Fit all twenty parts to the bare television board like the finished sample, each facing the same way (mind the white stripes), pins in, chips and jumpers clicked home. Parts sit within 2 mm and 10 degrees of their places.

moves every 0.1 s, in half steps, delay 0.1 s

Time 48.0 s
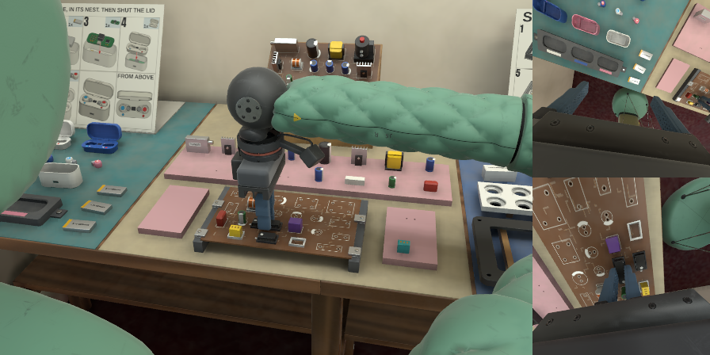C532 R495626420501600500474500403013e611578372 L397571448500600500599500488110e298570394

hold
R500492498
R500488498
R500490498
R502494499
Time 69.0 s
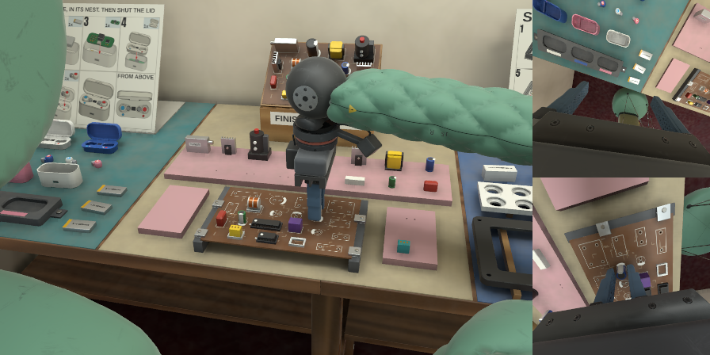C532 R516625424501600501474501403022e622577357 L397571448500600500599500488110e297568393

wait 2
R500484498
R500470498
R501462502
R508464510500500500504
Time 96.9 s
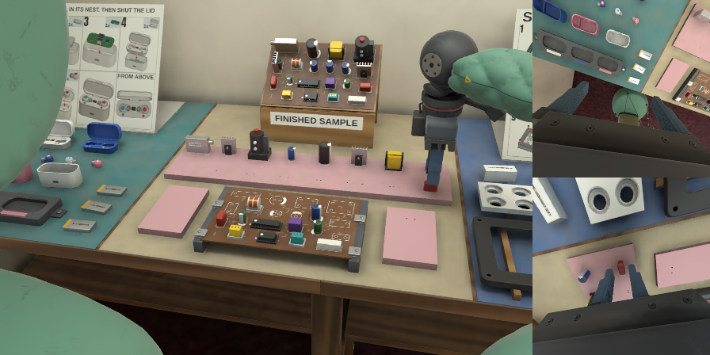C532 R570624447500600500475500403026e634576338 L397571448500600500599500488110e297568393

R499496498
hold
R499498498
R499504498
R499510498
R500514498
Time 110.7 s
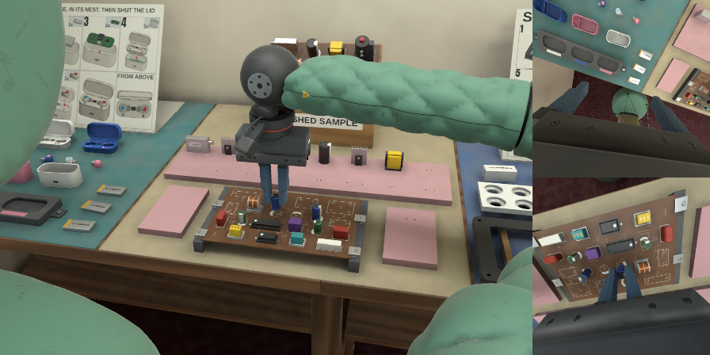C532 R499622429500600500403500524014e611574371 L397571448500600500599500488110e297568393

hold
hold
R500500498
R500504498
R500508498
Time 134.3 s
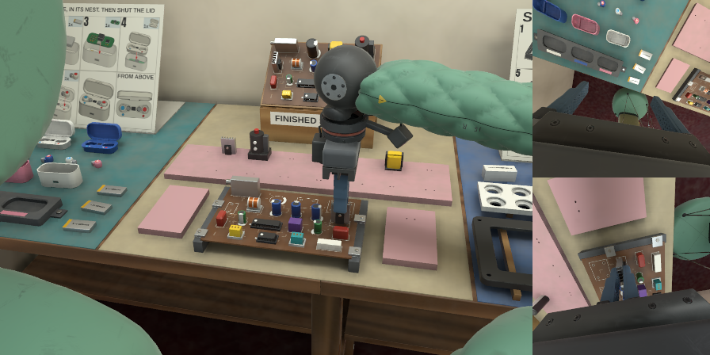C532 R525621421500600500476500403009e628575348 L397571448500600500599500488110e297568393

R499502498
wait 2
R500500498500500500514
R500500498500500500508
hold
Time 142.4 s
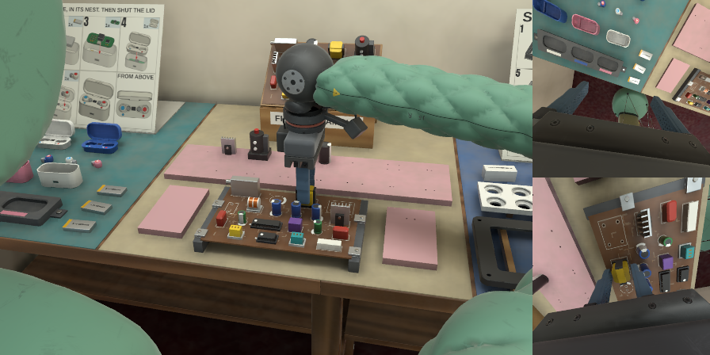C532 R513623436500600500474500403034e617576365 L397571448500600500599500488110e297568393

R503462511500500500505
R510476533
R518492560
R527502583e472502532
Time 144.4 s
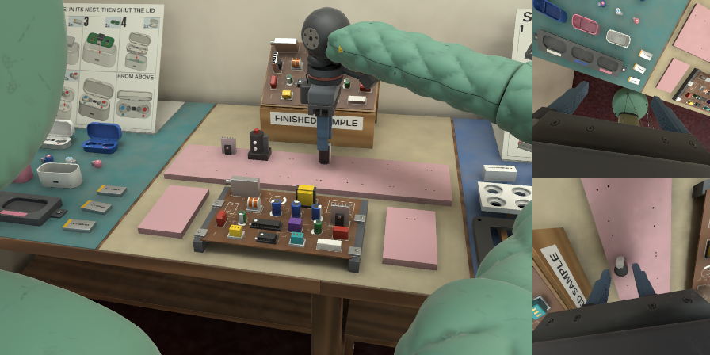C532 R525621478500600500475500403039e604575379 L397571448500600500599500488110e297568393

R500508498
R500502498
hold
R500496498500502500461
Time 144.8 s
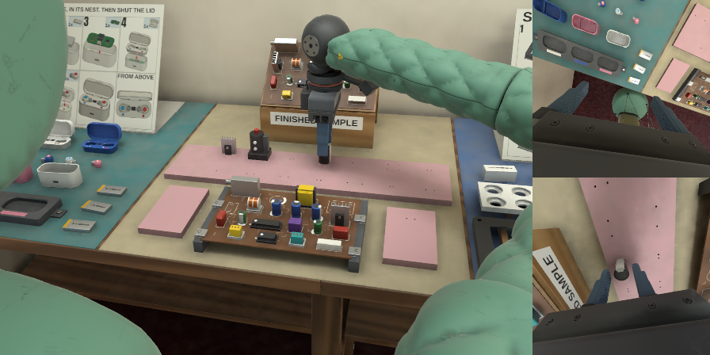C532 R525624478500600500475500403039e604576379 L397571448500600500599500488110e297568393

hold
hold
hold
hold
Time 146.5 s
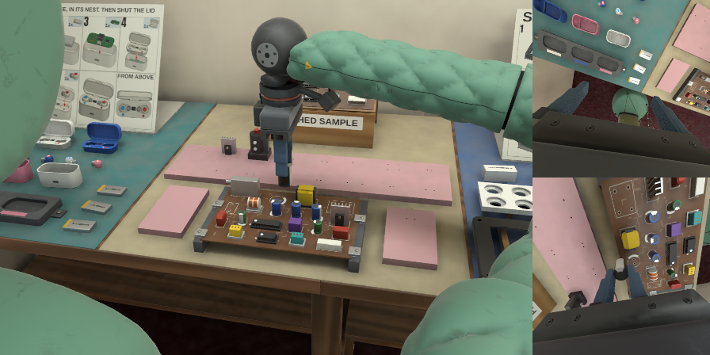C532 R502616443500600500474501403023e608573375 L397571448500600500599500488110e297568393

R487506476
R498504491
hold
hold
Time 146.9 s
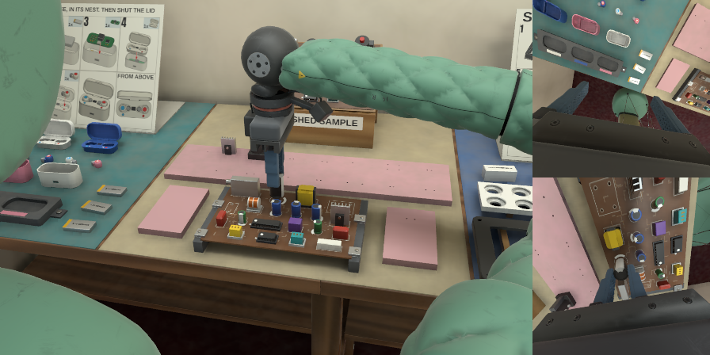C532 R500618439500600500474500403023e608574375 L397571448500600500599500488110e297568393

hold
R500500498500498500500
R500504498
R500508498
R502508499
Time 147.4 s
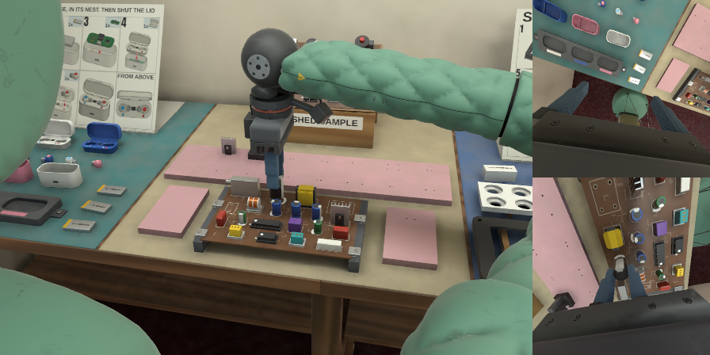C532 R500619439500600500475500403023e608574375 L397571448500600500599500488110e297568393

R502506499
R500506498
hold
hold
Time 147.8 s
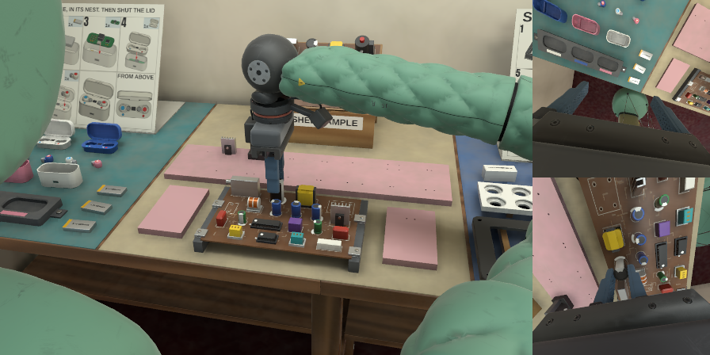C532 R500621439500600500475500403023e608576375 L397571448500600500599500488110e297568393

R501500496500500500514
R501500496500500500509
hold
hold
R502496499
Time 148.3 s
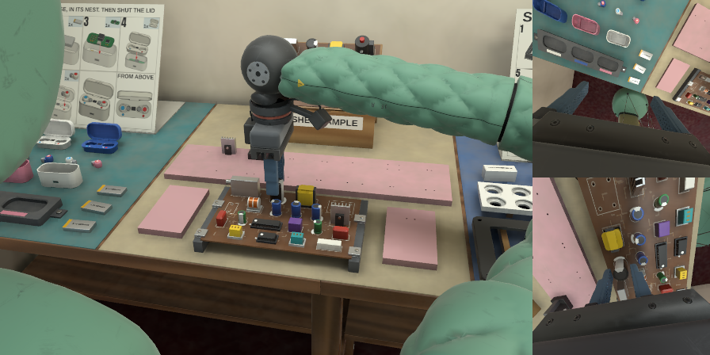C532 R500621439500600500475500403032e608576375 L397571448500600500599500488110e297568393

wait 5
R502498499
hold
hold
hold
R502482499
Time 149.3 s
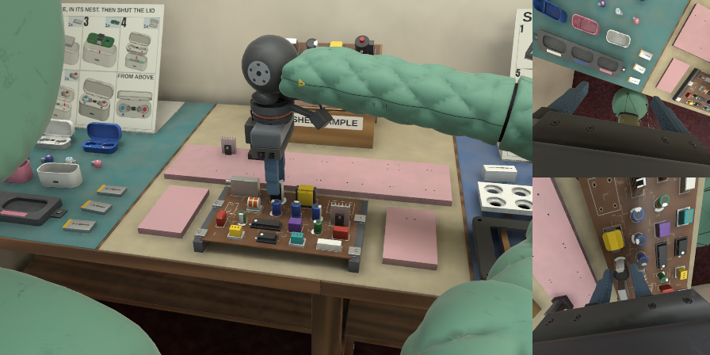C532 R500621439500600500475500403032e608576375 L397571448500600500599500488110e297568393

R500466500
R493454511502512500500
R487450530500528500512e471476528
R474460555500550500500e452478544
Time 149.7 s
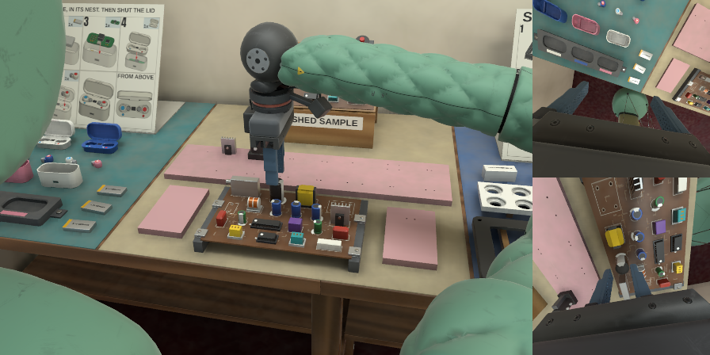C532 R499615441500600500472500404032e607573376 L397571448500600500599500488110e297568393

R463478575500570500500e442488552
R456492594500586500500
R451494607502596500500
R448496611502600500500
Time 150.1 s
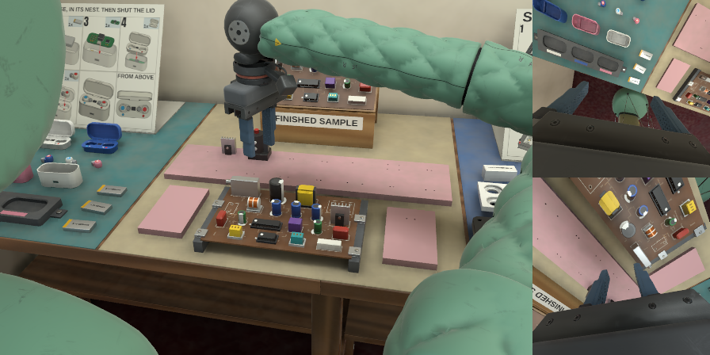C532 R492610457500600499429499430044e595568386 L397571448500600500599500488110e297569393

R452498606502596499500
R455502598502590499500
R461508583502578500500
R473526561504558501500
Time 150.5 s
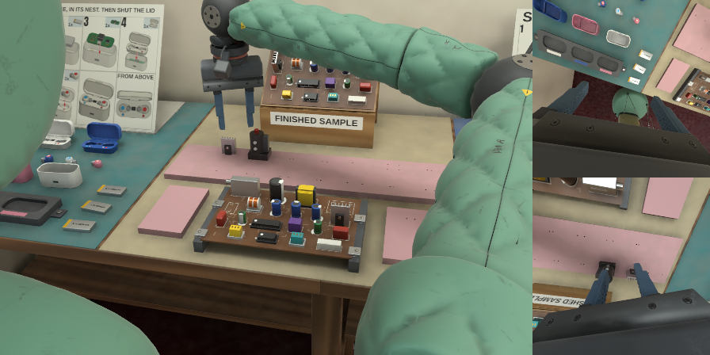C532 R481610481500600499400500496044e576567399 L397571448500600500599500488110e297568393

R484540539504536499500
R493540519502518500500
R499528504
R500516498502500500500
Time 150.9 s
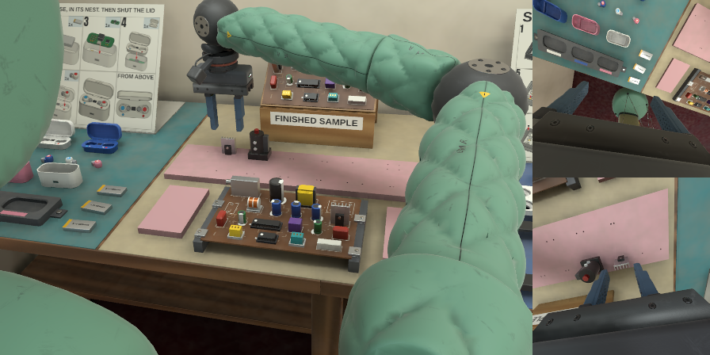C532 R476617491500600499404500527044e567570403 L397571448500600500599500488110e297568393

hold
hold
hold
R502504499
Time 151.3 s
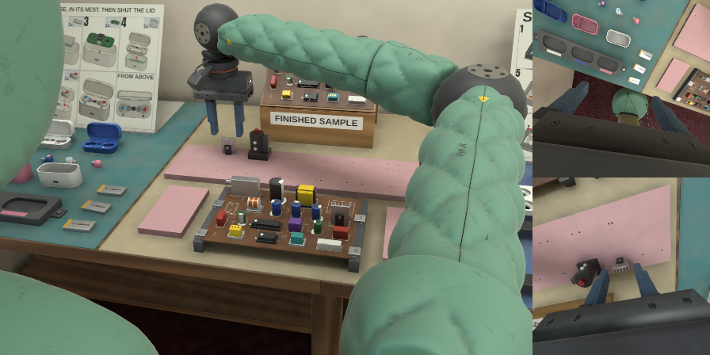C532 R476620491500600500404500527044e567572403 L397571448500600500599500488110e297568393

R503512497500498500500
R503518497
R502518499
R502512499
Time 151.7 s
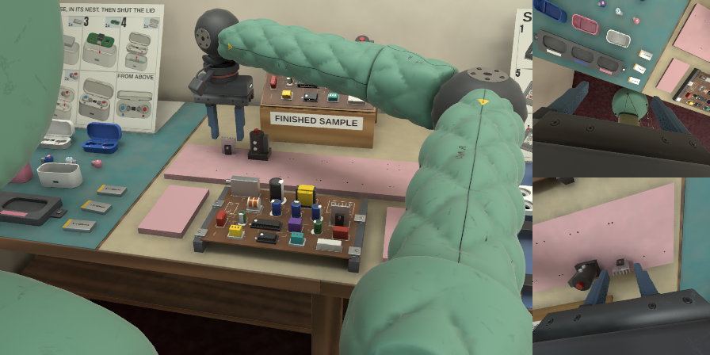C532 R476623491500600500403500526044e568573403 L397571448500600500599500488110e297568393

R500506498
hold
hold
R501498496500500500460
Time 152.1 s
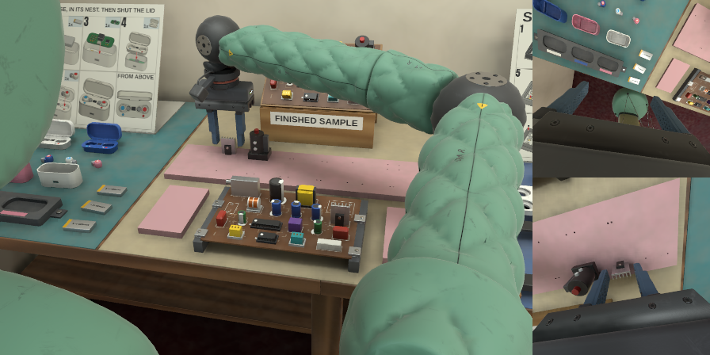C532 R476625491500600500403500526044e568574403 L397571448500600500599500488110e297568393

R501498496500500500460
R502496499500500500460
R502496499
R500496498500500500490
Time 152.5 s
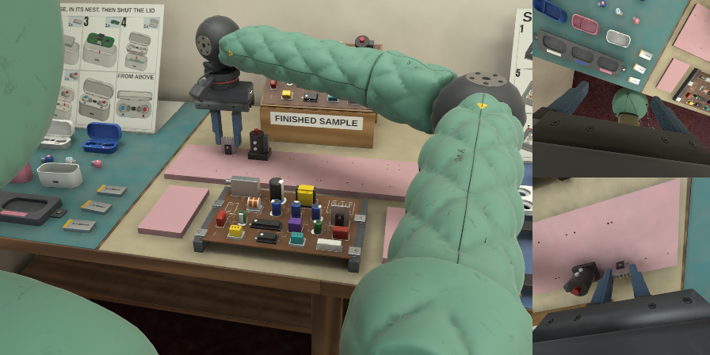C532 R476625491500600500403500526029e568574403 L397571448500600500599500488110e297568393

R500496498500500500490
R500496498502500500490
hold
R503498497
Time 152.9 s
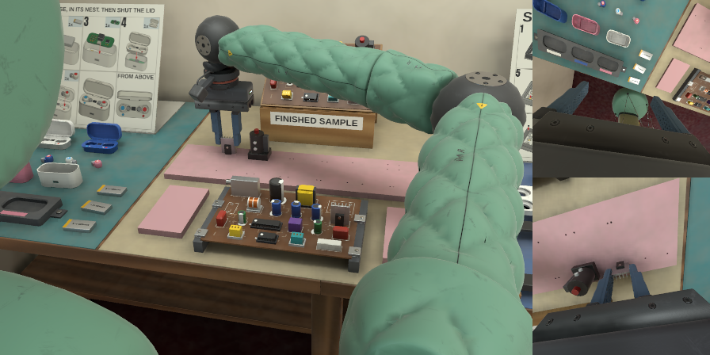C532 R476625491500600501403500526029e568574403 L397571448500600500599500488110e297568393

hold
hold
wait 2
R500488498
R501478496500496500500
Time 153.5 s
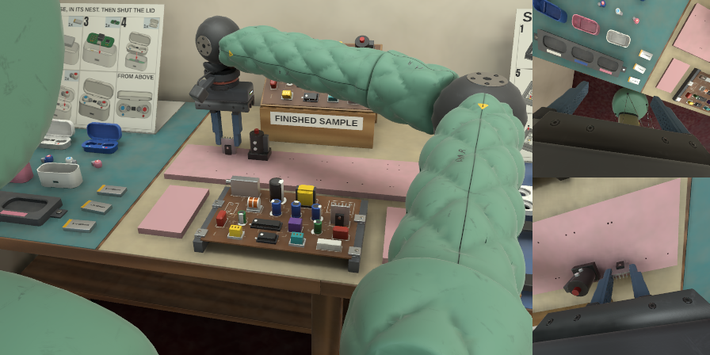C532 R476625491500600501403500526029e568574403 L397571448500600500599500488110e297568393

R502464482500486500500
R505456462500472500500
R505450435500452500500
R507450411498432500500e535482482
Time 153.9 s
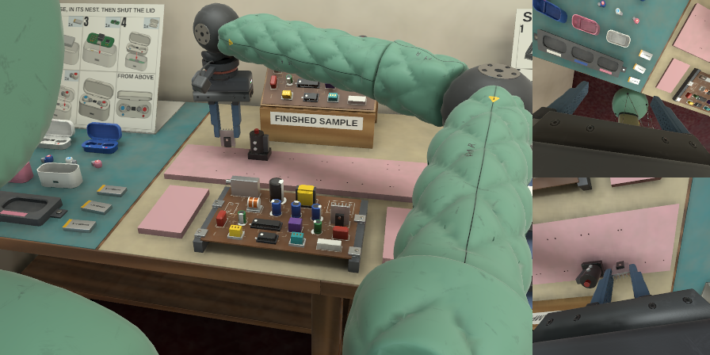C532 R476617486500600501401500510029e570571402 L397571448500600500599500488110e297568393

R508454391498414500500e548482473
R509462379498406500500e551492469
R509478377498404500500
R508488381498404501500
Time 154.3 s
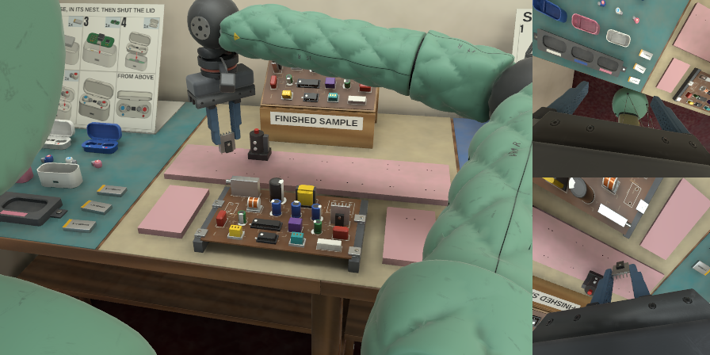C532 R478609462501600501415501447029e583567395 L397571448500600500599500488110e297569393

R509502387496410499500
R508512401498422500500
R504528425498442500500
R504542451498462500500
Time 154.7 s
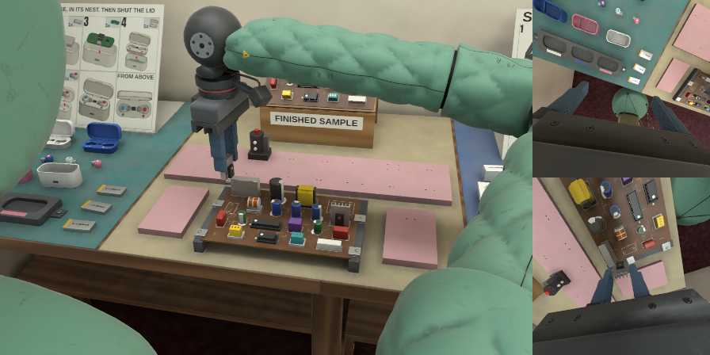C532 R479610439500600501463501407029e593569388 L397571448500600500599500488110e297569393

R502544476498480500500
R502532492
R503516497
hold
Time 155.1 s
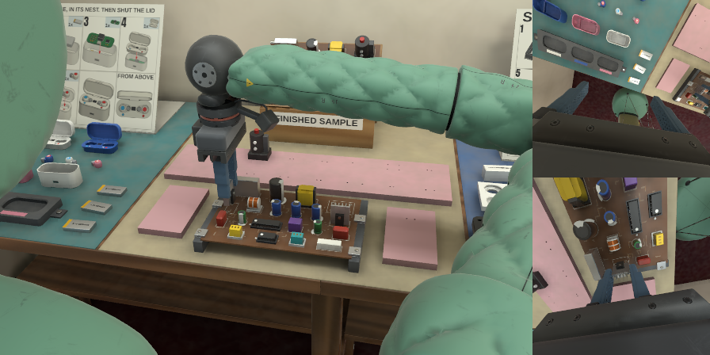C532 R479619435501600500475500403029e595574387 L397571448500600500599500488110e297569393

hold
R500498498
hold
hold
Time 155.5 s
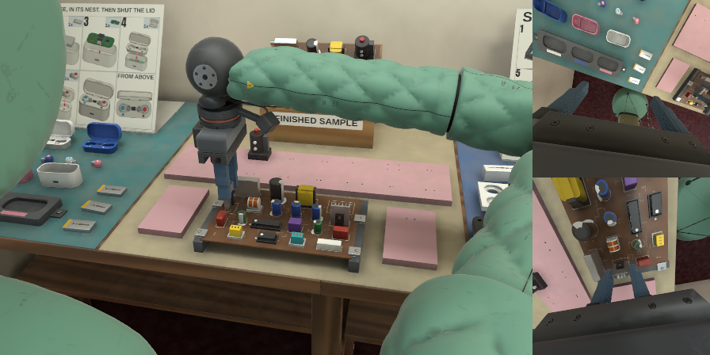C532 R479619435501600500475500403029e595575386 L397571448500600500599500488110e297569393

R500500498
R500502498501500502500
R500506498
R503508497
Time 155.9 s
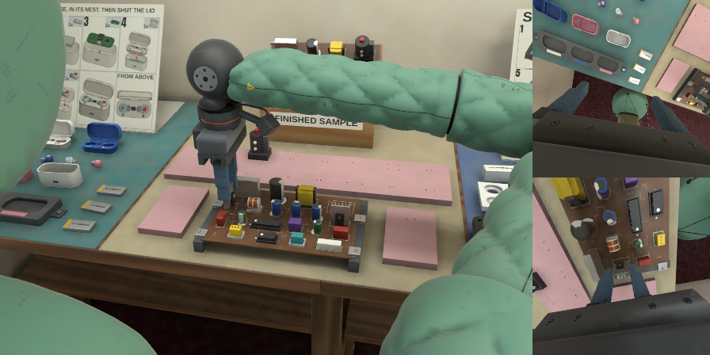C532 R479620435500600501475501403029e595575386 L397571448500600500599500488110e297569393

R501508496
R500506498
hold
hold
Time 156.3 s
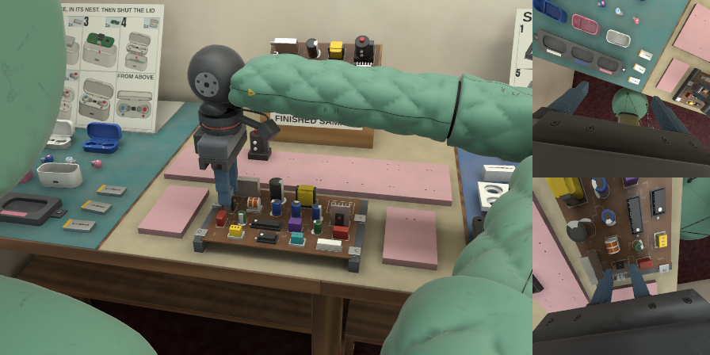C532 R479622435500600500475500403029e596576386 L397571448500600500599500488110e297569393

R502500499500500500515
R502500499500500500508
hold
hold
R500496498
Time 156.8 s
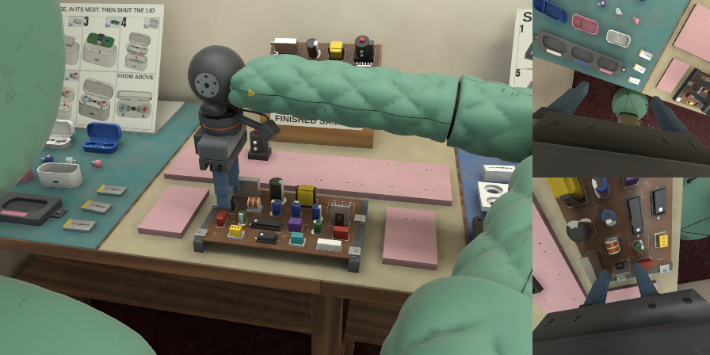C532 R479623435500600500475500403037e596577386 L397571448500600500599500488110e297569393

hold
hold
hold
R502482499
R502466500
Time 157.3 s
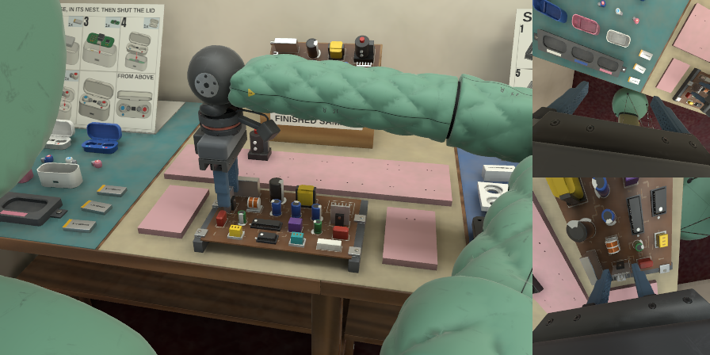C532 R479622435500600500475500403037e595576386 L397571448500600500599500488110e297569393

R505450514
R510442533500500500507
R517450564
R521468590
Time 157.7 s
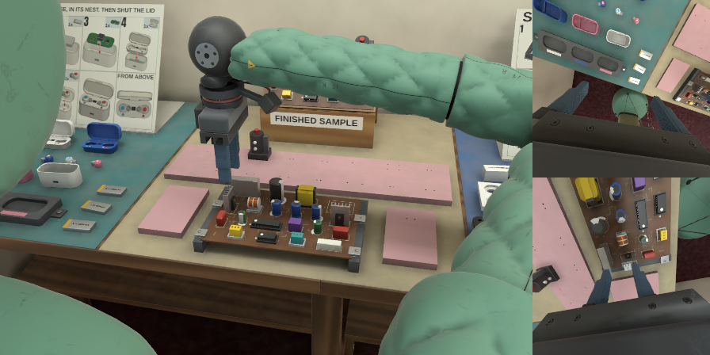C532 R481611441500600500475500403037e595572387 L397571448500600500599500488110e297569393

R525484607
R529496618e460500529
R529504616e460500527
R526510611
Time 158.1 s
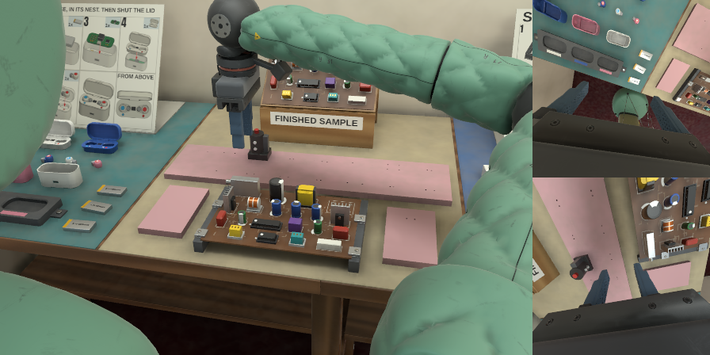C532 R486609465500600499475499403044e589570391 L397571449500600500599500488110e297568393

R524514596
R520512577
R513510546502500499500
R506506518
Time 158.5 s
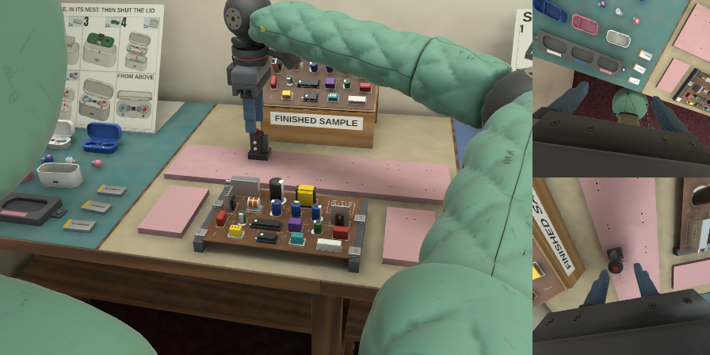C532 R491613485500600499475499403044e581571396 L397571448500600500599500488110e297569393

R503502503
hold
hold
hold
R500506498
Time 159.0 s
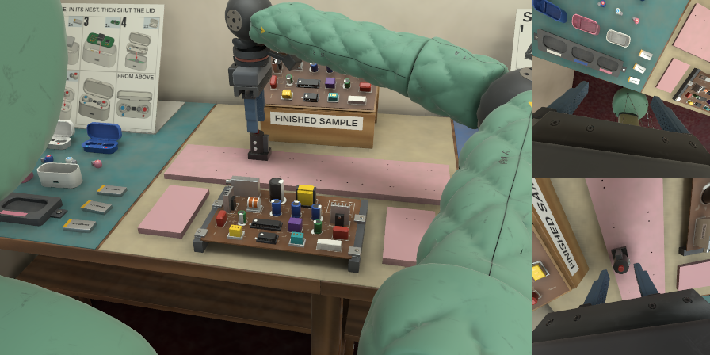C532 R491613486500600500475500403044e580571397 L397571448500600500599500488110e297569393

R500514498
R502520499
R502520499
R501516496
